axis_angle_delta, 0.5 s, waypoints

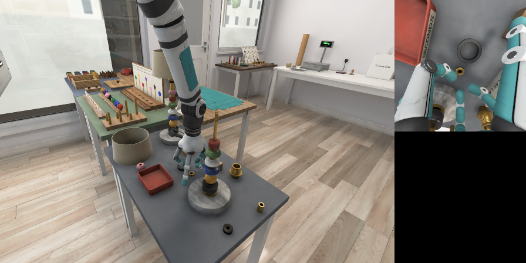R 585 197 49, 0 0 -100, 88 -48 0, 31, tips 0 -23 132, 113 -36 129, 13 19 133, -14 19 133, -113 -37 129. Base. Camera 241 -292 528, 53 71 -48, 81 -58 4

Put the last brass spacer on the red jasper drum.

position: 0.0 -0.1 -5.3; gripper: 3.1; thumb: 0.0 -0.1 0.0; index: 0.0 0.0 0.0; middle: 0.1 0.0 0.0; ring: 0.0 0.0 0.0; little: 0.0 0.0 0.0
